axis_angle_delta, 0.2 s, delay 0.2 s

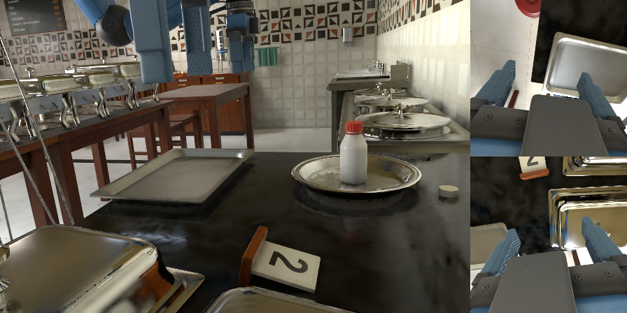R 624 -210 251, 0 0 -100, 0 -100 0, 94. L 538 344 228, 0 0 -100, 0 -100 0, 94. Camera 794 -576 259, -30 92 -26, 95 29 -7

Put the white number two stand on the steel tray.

right position: 1.3 0.7 -0.9; rotation: 0.05 -1.00 0.00 3.0
left position: 0.0 0.0 0.0
